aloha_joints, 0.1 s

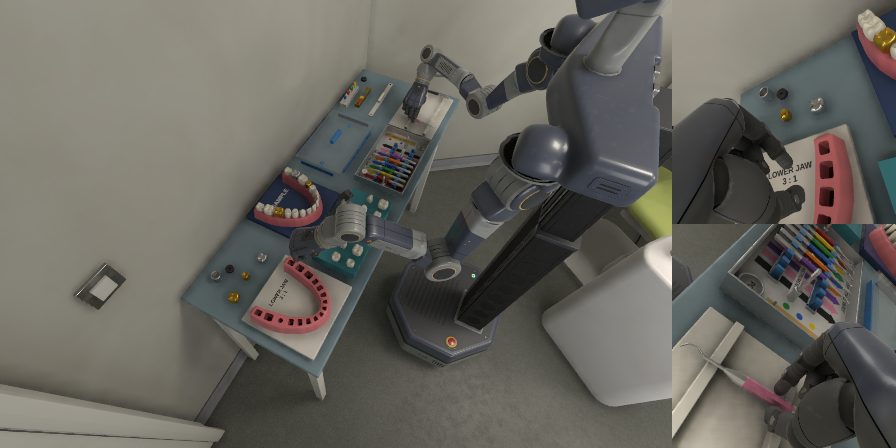R joints 44 40 -11 47 38 -107 -121, 441 -394 30, 0 0 -100, 1 100 0, 3, tips 15 34 124, 16 60 125, 6 43 74, -10 40 66, -22 39 60. L joints 45 24 -13 101 15 -88 -12, 475 415 174, 0 0 -100, -97 -26 0, 8, tips 15 -31 124, 15 -63 125, 6 -44 75, -10 -40 66, -21 -39 60. Torso joints 711. Base. Camera 201 781 1025, 25 -48 -84, -89 -46 0
[0.785, 0.415, -0.233, 1.758, 0.260, -1.530, -0.206, 0.08, 0.015, -0.031, 0.124, 0.015, -0.063, 0.125, 0.006, -0.044, 0.075, -0.010, -0.040, 0.066, -0.021, -0.039, 0.060, 0.759, 0.692, -0.188, 0.824, 0.665, -1.865, -2.115, 0.03, 0.015, 0.034, 0.124, 0.016, 0.060, 0.125, 0.006, 0.043, 0.074, -0.010, 0.040, 0.066, -0.022, 0.039, 0.060, 0.711, 0.000, 0.000, 0.000]

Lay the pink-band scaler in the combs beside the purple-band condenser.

[0.785, 0.415, -0.233, 1.758, 0.260, -1.530, -0.207, 0.09, 0.015, -0.030, 0.125, 0.015, -0.064, 0.126, 0.006, -0.044, 0.075, -0.010, -0.040, 0.066, -0.021, -0.039, 0.060, 0.758, 0.693, -0.188, 0.817, 0.664, -1.857, -2.118, 0.02, 0.015, 0.035, 0.124, 0.015, 0.059, 0.125, 0.006, 0.043, 0.073, -0.010, 0.040, 0.066, -0.022, 0.039, 0.060, 0.711, 0.000, 0.000, 0.000]
